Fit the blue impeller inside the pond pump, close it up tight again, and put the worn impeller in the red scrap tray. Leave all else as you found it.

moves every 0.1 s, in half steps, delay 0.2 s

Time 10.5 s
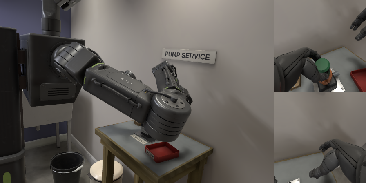C512 R552552446501586550600500499070t513498604i520581606m505580605r492534556l482533550e521535351 L526570469532587462424500435038t513487605i520436605m504436605r492466552l483467547e439538523

L492446498500502500500r500500498l500500498e511444513
L481458481500506500500t504458483i498522494m501521492r500500498e511440513
R496500502e504496505 L466474463500510500500t503466489i498518496m501517495r500500498l500499498e509446508
R488500512494504501500e518464513 L447504437500514500500t502467489i498517496r500499498e512456503
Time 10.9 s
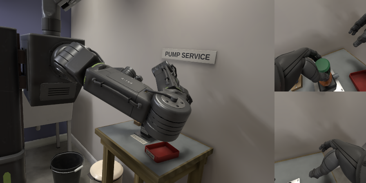C512 R552552446501586550600500499070t513498604i520581606m505580605r492534556l482533550e521535351 L526563468532587462423500436038t513487605i520436605m503436605r492467550l482467545e441531525

R476502520489506503500e532424524 L435532423500516500500t503465488i497518496m500518494e512482496
R467504527485510502500e541388537 L434548424500516500500l500499499e509510489
R464508527483512504500e542366549 L442550434500516500500r499499499e506526487
R464508527481514505500e533358565 L450548444499514502500t503463487i499520495m500520493e504532486
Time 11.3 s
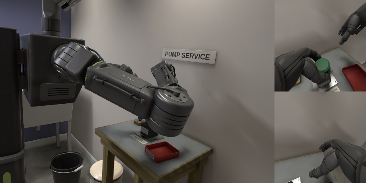C512 R550552449501588547600501497070t513498604i520581606m505580605r492534556l482533550e525525355 L518564458530587460419501442039t513487605i519435605m504436605r492466548l482466544e443526525

R457512532476516504500e527344594 L452560445499514502500r500499499l500499500e503540483
R447514540469522505500e514332635 L449578441500516500500r500499499e500552481
R442518549464526506500e494334670 L449596441498518499500e496562476
R440522552459530505500e473356690 L452604447498518499500t502466489i498518496m501518494r500499500e489570477
